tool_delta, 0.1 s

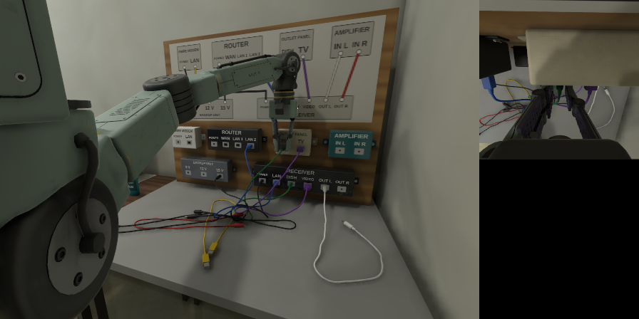R 141 136 705, 2 100 7, 94 0 -34, 21. Base. Camera 1130, 0 25 97, 100 2 0

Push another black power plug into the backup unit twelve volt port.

R495500494500500500500 B500500500
